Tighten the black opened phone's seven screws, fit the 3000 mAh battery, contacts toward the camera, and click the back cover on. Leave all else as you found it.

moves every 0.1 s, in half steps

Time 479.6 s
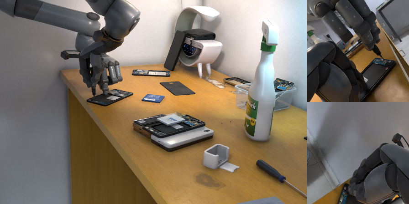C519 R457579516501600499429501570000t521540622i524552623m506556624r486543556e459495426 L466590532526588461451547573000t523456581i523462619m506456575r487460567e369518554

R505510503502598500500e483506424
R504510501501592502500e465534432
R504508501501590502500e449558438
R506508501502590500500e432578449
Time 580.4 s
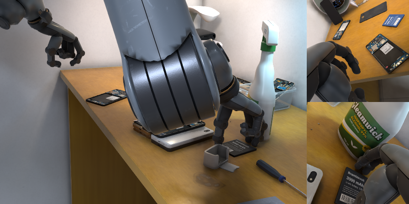C519 R547590449500600500590500543073t517502624i528592625m506591625r487540566e503529351 L436568521500600500434500425014t517475608i526432609m506456575r487459567e339482491

Rt500503500i500496500m500496500
Rt500503500i500496500
Rt500503500m500498500
R498500501t500501500i500501500
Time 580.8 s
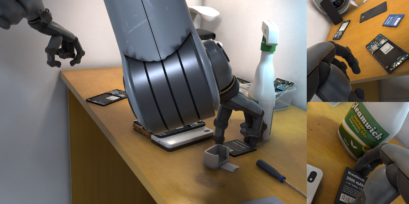C519 R546589449500600500590500543067t517504624i527588625m506589625r487540566e503529351 L436568521500600500434500425014t517475608i526432609m506456575r487459567e339482491

R495502505500498500500i500501500r500500499
R492502508500496500500t500501500m500498500r500500498
R489504512500496500500i500499500r500500497
R487504513500496500500
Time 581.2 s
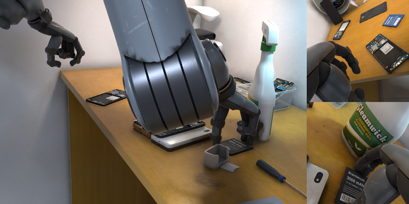C519 R545590451500600500589500545068t517504624i527588625m506588624r487540564e503529352 L436568521500600500434500425014t517475608i526432609m506456575r487459567e339482491

R487504513500496500500
R487504513500496502500m500498500
R486504515500496502500t501502500
R489504514500496500500
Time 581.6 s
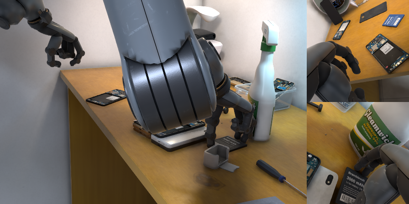C519 R542590454500600500588500548067t517504624i527588625m506588624r487540563e503530354 L436568521500600500434500425014t517475608i526432609m506456575r487459567e339482491

R491504510
R495504505
Rm500498500
hold
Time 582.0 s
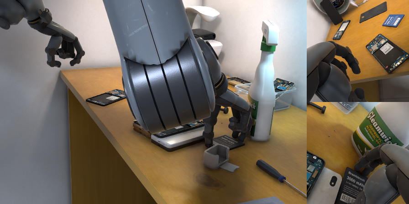C519 R541590455500600500587500548067t517504624i527588625m506588624r487540563e503530355 L436568521500600500434500425014t517475608i526432609m506456575r487459567e339482491

hold
R496504499
R492504498500498502500
R485504494
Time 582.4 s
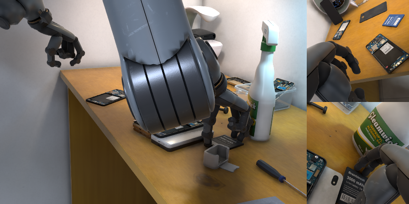C519 R540590455500600500587500549067t517504624i527588625m506588624r487540563e503530355 L436568521500600500434500425014t517475608i526432609m506456575r487459567e339482491

R478504489500498500500t500502500i500499500
R471504485500498500500m500497500
R469504482500498502500
R472504481
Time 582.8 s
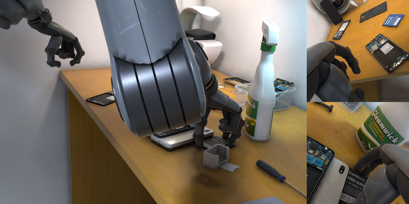C519 R535590452500600500587500550066t517505624i527587625m506588624r487540563e500530351 L436568521500600500434500425014t517475608i526432609m506456575r487459567e339482491

R474504479
R474504479
R472504479
R472506479
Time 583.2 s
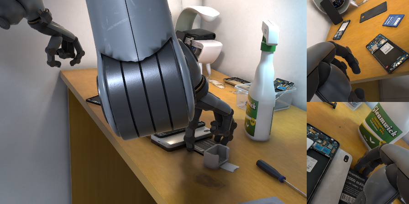C519 R529590448500600500586500550066t517505624i527587625m506589624r487540563e497529347 L436568521500600500434500425014t517475608i526432609m506456575r487459567e339482491

R473506477
R473504477
R474504479
R474506479
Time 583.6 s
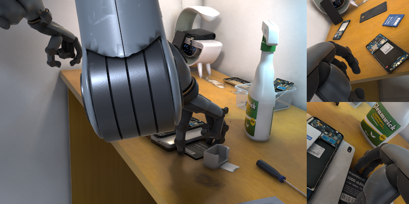C519 R525590444500600500586500550066t517505624i527587625m506589624r487540563e493528343 L436568521500600500434500425014t517475608i526432609m506456575r487459567e339482491

R473504477
R473504477
R475504477
R475506477
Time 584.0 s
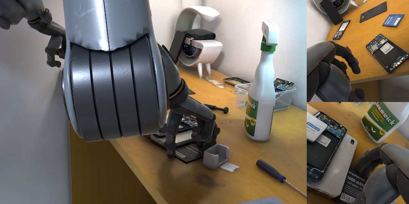C519 R519590440500600500586500550066t517505624i527587625m506589624r487540563e490527339 L436568521500600500434500425014t517475608i526432609m506456575r487459567e339482491

R475506476
R475504476500502502500
R477504474
R477506474498504500500
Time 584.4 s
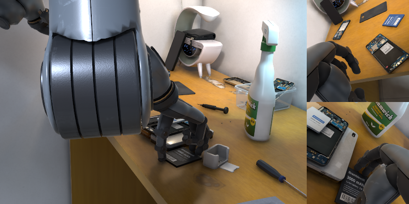C519 R514589434500600501587500549066t517505624i527587625m506588624r487540563e486524334 L436568521500600500434500425014t517475608i526432609m506456575r487459567e339482491

R480506473498506500500
R480504471500506502500
R480504471500506502500
R483504469500508500500
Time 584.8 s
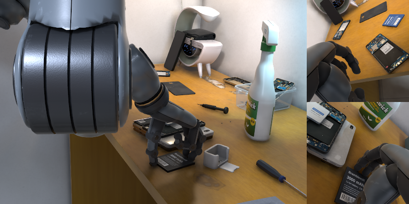C519 R510589429500600500589500545066t517505624i527587625m506588624r487540563e482522330 L436568521500600500434500425014t517475608i526432609m506456575r487459567e339482491

R485504470500508500500
R487504470500508502500
R488504474498508501500
R492506482498506500500
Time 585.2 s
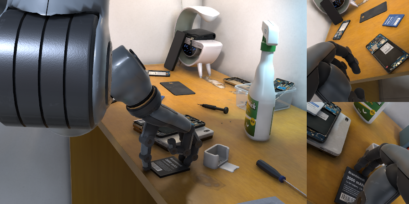C519 R507589424500600500592500540066t517505624i527587625m506588624r487540563e478520327 L436568521500600500434500425014t517475608i526432609m506456575r487459567e339482491

R496506489
R498504493
hold
hold
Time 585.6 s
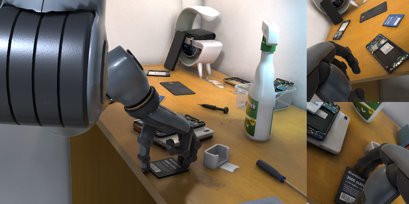C519 R507589423500600500592500540066t518505624i527587625m506588624r487540563e477519326 L436568522500600500434500425014t517475608i526432609m506456575r487459567e339482491

R500500500m500498500
R500502498t500501500m500499500
R500504498t500499500i500501500m500501500
Rt500498500i500502500m500502500
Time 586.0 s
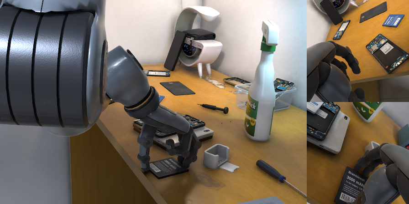C519 R506589423500600500592500540067t518505624i527588625m506589624r487540563e477519326 L436568521500600500434500425014t517475608i526432609m506456575r487459567e339482491

R500502498t500497500i500503500m500503500
Rt500496500i500503500m500503500
Ri500503500m500504500
Ri500503500
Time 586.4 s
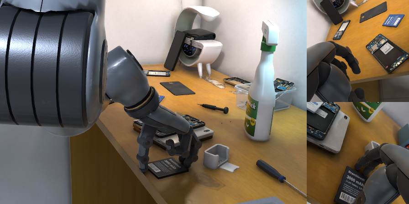C519 R506589423500600500592500540073t517501624i528591625m506591624r487540563e477519326 L436568521500600500434500425014t517475608i526432609m506456575r487459567e339482491

R500498500t500499500m500504501
R500488500
R502478500500498502500m500501500r500500501
R502476499500488500500m500499500r500500502
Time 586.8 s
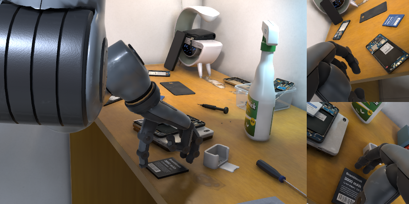C519 R507586423499600500591501541076t517501624i528593625m506594625r487540564e477518325 L436568522500600500434500425014t517475608i526432609m506456575r487459567e339482491

R501478496500476500500t499501500i500501500m500500499r500500503
R501486496500458500500t500504500i500500499m500499500r500500501
R503494497500444500500t500501500i500499500m500498500r500500502e578454467
R505498495500440500500i500499500r500500501
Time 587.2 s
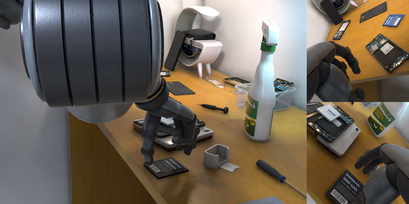C519 R507584422500600499573500569073t517503624i528592625m506593624r487540566e487512320 L436568521500600500434500425014t517475608i526432609m506456575r487459567e339482491

R503498495500440500500t499500500i500499500m500498500
R503496497500438500500i500499500
R500496498500438500500e600438501
R500498498500440500500
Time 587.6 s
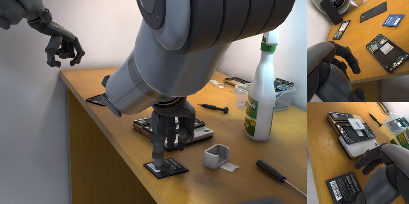C519 R507583421501600499535500594072t516502624i528591625m506591624r487540567e507500318 L436568521500600500434500425014t517475608i526432609m506456575r487459567e339482491

R502500499500440502500t501500500
R500502502500440502500
R500502502500440500500
R500502502500438500500
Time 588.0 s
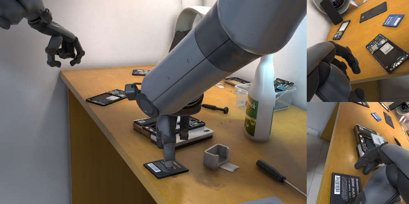C519 R507584421501600499496501600072t517502624i528591625m506591624r487540567e526488325 L436568521500600500434500425014t517475608i526432609m506456575r487459567e339482491

R500500502500440502500
R501500502500444502500
R501500502500448500500
R500500502500466500500e534472545
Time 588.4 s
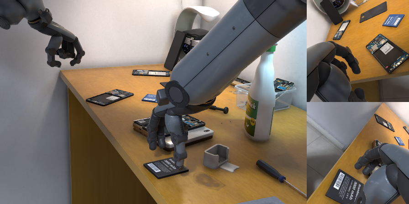C519 R508584422501600500452500588072t517502624i528591625m506591624r487540567e541477339 L436568522500600500434500425014t517475608i526432609m506456575r487459567e339482491

hold
R497502497
hold
hold
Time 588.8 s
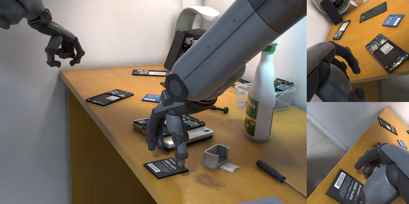C519 R507584421500600500450500587072t517502624i528591625m506591624r487540567e542475341 L436568521500600500434500425014t517475608i526432609m506456575r487459567e339482491

R500504502
R498508501
R498510501
R498512501
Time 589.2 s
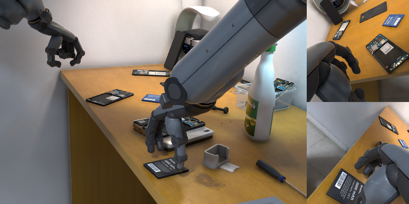C519 R507585422500600500450500587072t517502624i528591625m506591624r487540567e542477341 L436568522500600500434500425014t517475608i526432609m506456575r487459567e339482491

R498512500
R500512500
R500510500
R498510500
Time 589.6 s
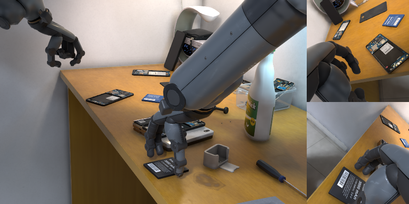C519 R507588422500600500450500587072t517502624i528591625m506591624r487540567e542479341 L436568522500600500434500425014t517475608i526432609m506456575r487459567e339482491

R498510500
R500512500
R500512500
R500500500
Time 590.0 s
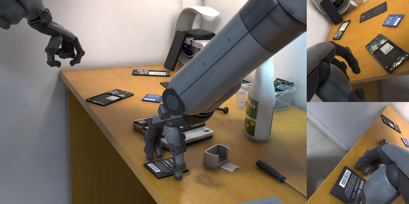C519 R507590422500600500450500587072t517502623i528591625m506591624r487540567e541481341 L436568521500600500434500425014t517475608i526432609m506456575r487459567e339482491

Rm500501501
hold
hold
hold
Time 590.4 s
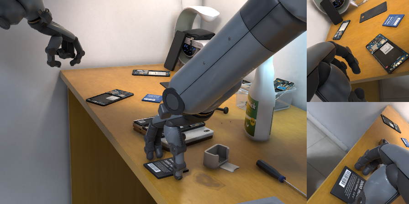C519 R507589422500600500450500587072t517502623i528591625m506591625r487540567e541481341 L436568521500600500434500425014t517475608i526432609m506456575r487459567e339482491

hold
Rt500501500m500499500
Rt500506500i500495500m500495500
hold
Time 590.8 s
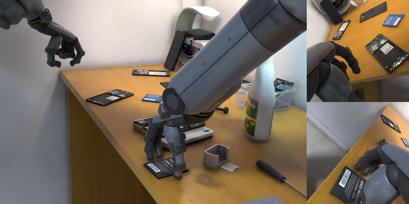C519 R507589422500600500450500587067t517505624i527589625m506589625r487540567e541481341 L436568521500600500434500425014t517475608i526432609m506456575r487459567e339482491

Rt500505500m500495500
Rt500505500i500495500m500495500
Rt500501500i500499500m500499500
Rt500503500i500499500m500499500r500500499
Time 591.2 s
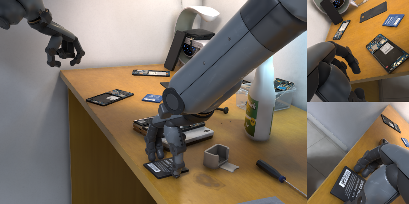C519 R507589422500600500450500587059t517509623i527585625m506585624r487540567e541481341 L436568521500600500434500425014t517475608i526432609m506456575r487459567e339482491

Ri500499500m500499500r500500498
R500502500r500500497
Rt500502500m500498500
Rt500502500i500499500
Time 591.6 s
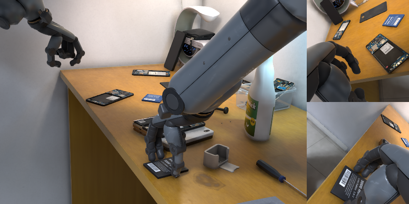C519 R507589422500600500450500587057t517511623i527584625m506585624r487540564e541481341 L436568521500600500434500425014t517475608i526432609m506456575r487459567e339482491

hold
Rt500502500
hold
hold
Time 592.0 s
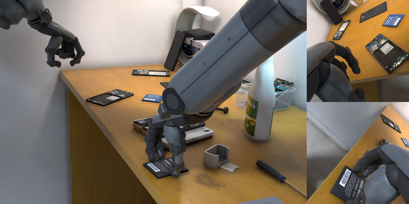C519 R507589422500600500450500587056t517511623i527584625m506584624r487540564e541481341 L436568521500600500434500425014t517475608i526432609m506456575r487459567e339482491

R500504500
hold
R491502494
R474502488500498500500
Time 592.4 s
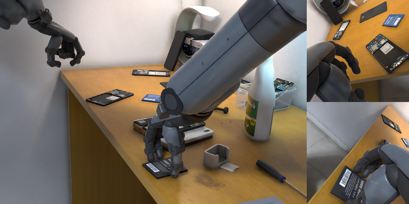C519 R505589421500600500450500587056t517511623i527584625m506584624r487540564e541481341 L436568522500600500434500425014t517475608i526432609m506456575r487459567e339482491

R463504483
R459502482
R466502486
Rt501502500i500498500m500498500
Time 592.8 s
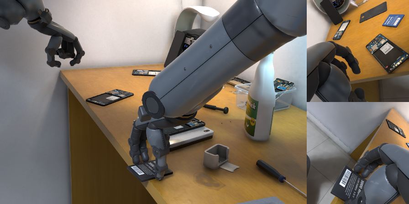C519 R498589418500600500450500586056t517511623i527584625m506584624r487540564e538484337 L436568521500600500434500425014t517475608i526432609m506456575r487459567e339482491

hold
hold
R500502498500498500500t500503500
R495502495
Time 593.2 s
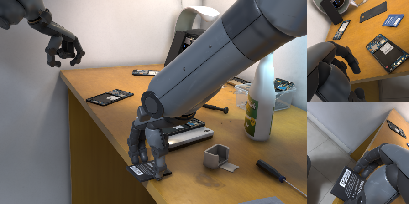C519 R498589418500600500449500586055t517512623i527583625m506583624r487540564e538484337 L436568521500600500434500425014t517475608i526432609m506456575r487459567e339482491

R491502494501498502500
R493502496501498502500
Rt502503500
hold
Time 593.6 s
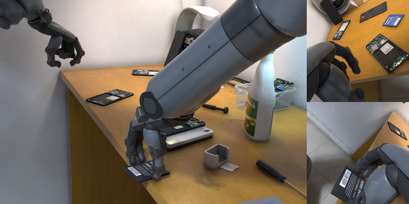C519 R497589418500600500448500585054t516512623i527583625m506583624r487540564e538484337 L436568521500600500434500425014t517475608i526432609m506456575r487459567e339482491

R500504500500500500500
hold
R500500500
hold
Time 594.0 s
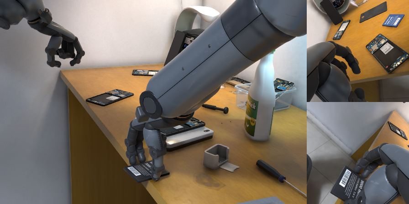C519 R497589418500600500448500585054t517512623i527583625m506583624r487540564e538484337 L436568521500600500434500425014t517475608i526432609m506456575r487459567e339482491

R500500500t501502500
Rt499500500i500499500m500499500
Rt499499500i500501500m500501500
Rt499498500i500502500m500502500
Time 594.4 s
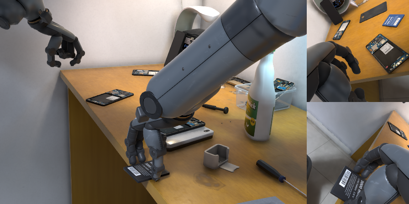C519 R497589418500600500448500585056t517511623i527583625m506583624r487540564e538484337 L436568521500600500434500425014t517475608i526432609m506456575r487459567e339482491

Rt500498500i500503500m500503500
Rt500497500i500503500m500503500
Rt500494500i500505500m500505500r500500501
Rt500493500r500500502
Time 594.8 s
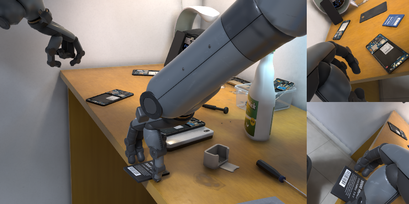C519 R497589418500600500448500585064t517507624i527588625m506588624r487540564e538484337 L436568521500600500434500425014t517475608i526432609m506456575r487459567e339482491

Rt500496500
Rr500500502
hold
hold
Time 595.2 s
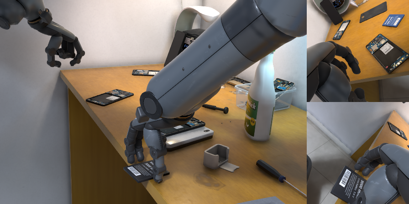C519 R497589418500600500448500585069t517504623i527589625m506589624r487540566e538484337 L436568521500600500434500425014t517475608i526432609m506456575r487459567e339482491

R499498498
R491496494
R484492490
R479494487
